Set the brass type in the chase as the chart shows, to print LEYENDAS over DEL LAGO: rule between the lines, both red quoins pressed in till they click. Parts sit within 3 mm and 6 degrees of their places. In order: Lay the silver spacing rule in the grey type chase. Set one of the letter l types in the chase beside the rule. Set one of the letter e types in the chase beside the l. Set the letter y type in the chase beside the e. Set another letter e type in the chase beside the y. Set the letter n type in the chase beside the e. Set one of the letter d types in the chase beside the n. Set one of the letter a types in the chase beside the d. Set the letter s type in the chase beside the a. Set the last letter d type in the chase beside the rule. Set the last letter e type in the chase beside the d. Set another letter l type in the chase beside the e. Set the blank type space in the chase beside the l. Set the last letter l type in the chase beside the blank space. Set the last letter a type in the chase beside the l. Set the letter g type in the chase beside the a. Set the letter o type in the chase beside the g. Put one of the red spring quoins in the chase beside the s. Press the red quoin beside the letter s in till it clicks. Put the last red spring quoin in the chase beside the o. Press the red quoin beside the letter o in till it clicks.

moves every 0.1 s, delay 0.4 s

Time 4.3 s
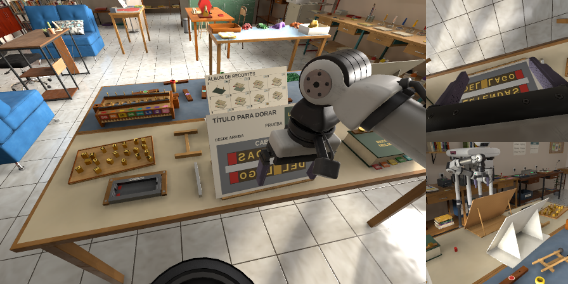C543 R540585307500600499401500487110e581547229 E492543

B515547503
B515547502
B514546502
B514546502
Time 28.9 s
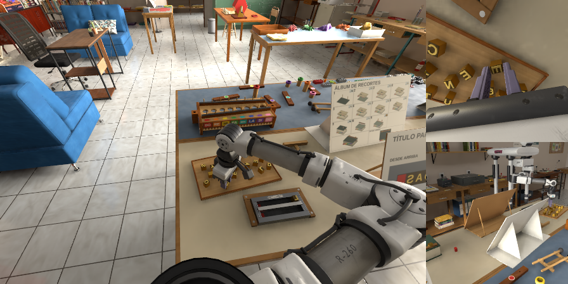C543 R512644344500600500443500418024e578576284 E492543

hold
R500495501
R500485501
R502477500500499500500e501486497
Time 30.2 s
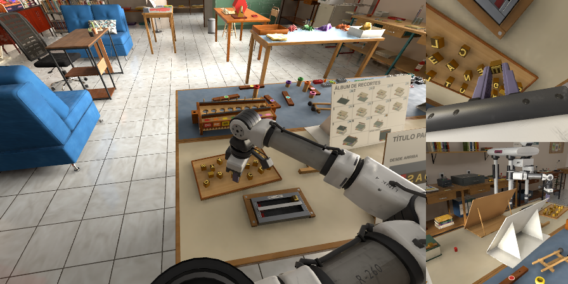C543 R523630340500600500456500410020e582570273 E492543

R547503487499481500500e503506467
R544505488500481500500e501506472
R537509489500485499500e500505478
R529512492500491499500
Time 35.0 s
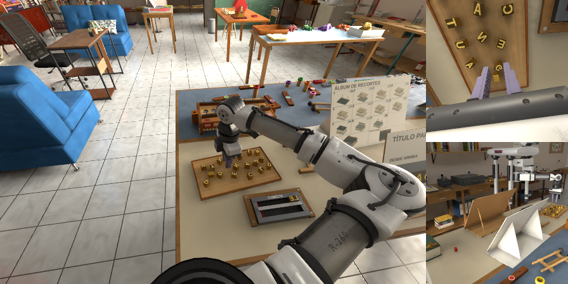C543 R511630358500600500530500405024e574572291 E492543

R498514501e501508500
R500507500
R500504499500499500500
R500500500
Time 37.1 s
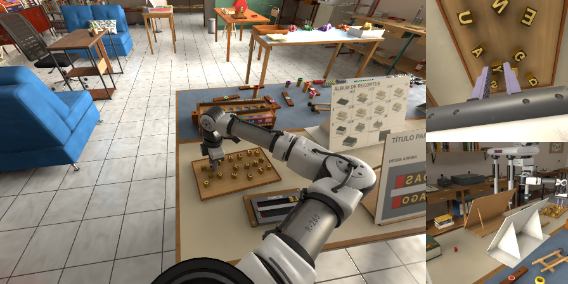C543 R501641364500600500530500405024e566579303 E492543

R499503499
R498506499
R498507499
R498507499501501500500
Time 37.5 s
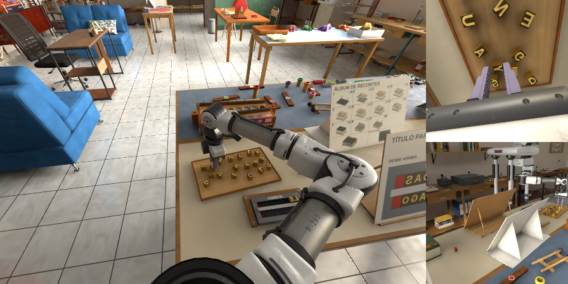C543 R502640365500600500530500405024e566578303 E492543

R498508499e500501500
R499509500e500501500
R500506500
hold
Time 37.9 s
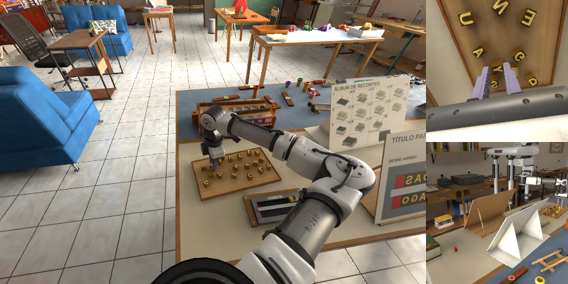C543 R501642364500600500530500405024e566579303 E492543

hold
R501499500
R501494500
R500490500500500500500
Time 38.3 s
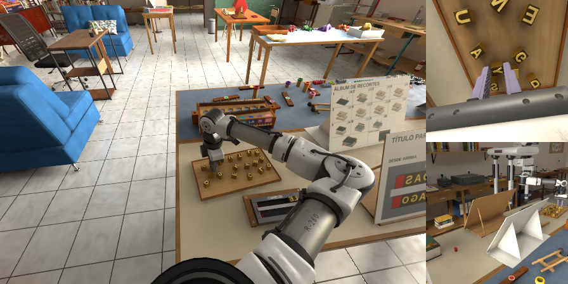C543 R501644364500600501529501404024e566580303 E492543

R500489500
hold
hold
hold
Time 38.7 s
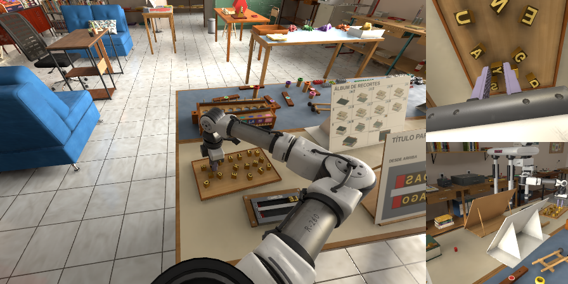C543 R501643364500600500529500404024e566579303 E492543

R500505500
R500510500
R500512500
R500510500
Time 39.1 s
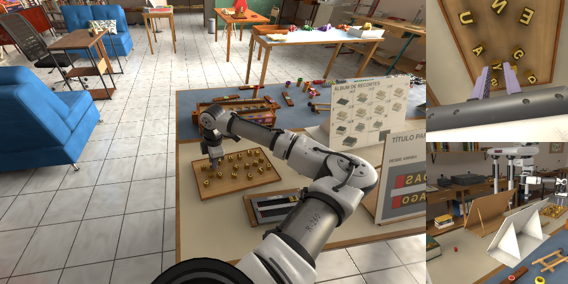C543 R501640364500600500529500404024e566578303 E492543

hold
R500504500
hold
hold
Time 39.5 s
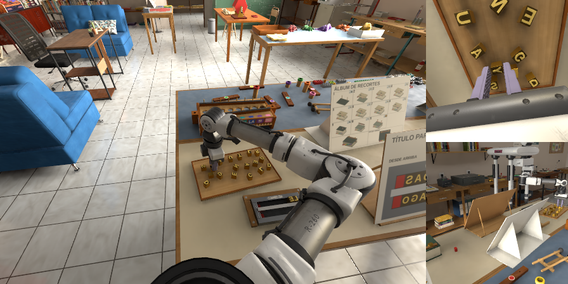C543 R501644364500600500529500404024e566580303 E492543

R500504500500499500500
R500501500
R500495500500500500500
R501491500e502492499
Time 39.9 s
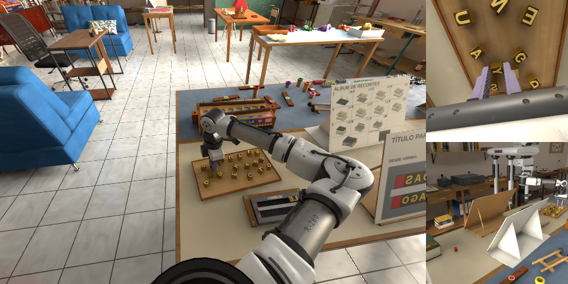C543 R501644364500600500529500404024e566580303 E492543

R501489499
R501492499
R500496500
hold
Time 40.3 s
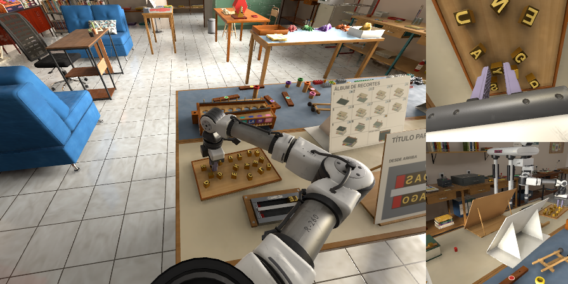C543 R501643364500600499530500405024e566580303 E492543

hold
hold
R500506501
R499511501
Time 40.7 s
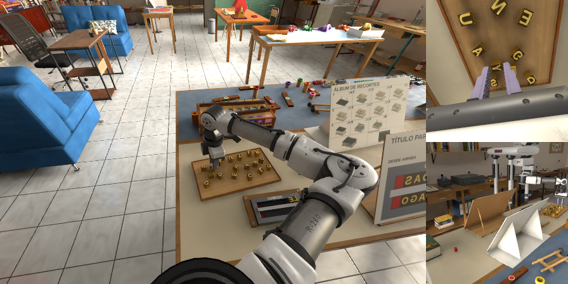C543 R501641364500600500530500405024e566578303 E492543

R499513500
R499511500
hold
R500505500
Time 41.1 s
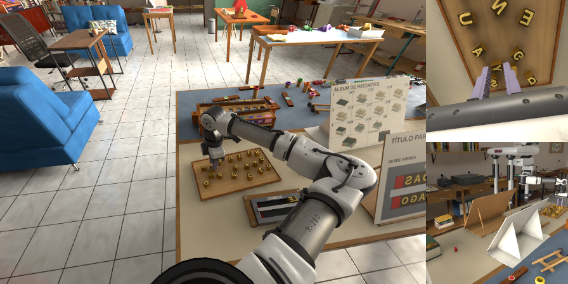C543 R501642364500600500530500405024e566579303 E492543

hold
hold
R500499500
R500493500
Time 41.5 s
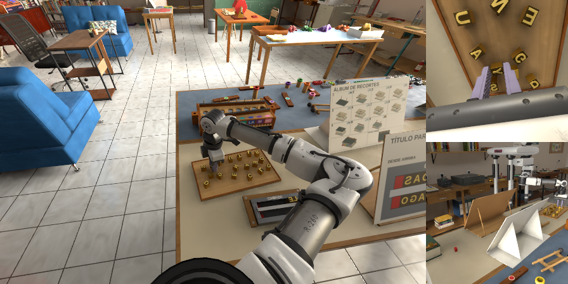C543 R501645364500600500530500405024e566581304 E492543

R500489500
R500489499
hold
hold
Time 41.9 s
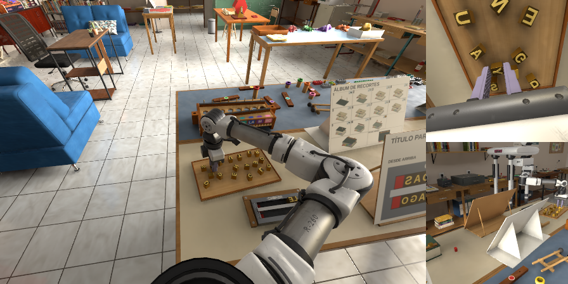C543 R501644364500600499530499405024e566581303 E492543

hold
R500505501
R500510501
R500512501
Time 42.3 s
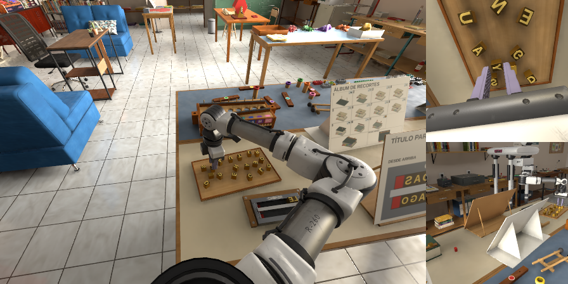C543 R501641364500600500530500405024e566579303 E492543

R500510500
hold
R500504500
hold
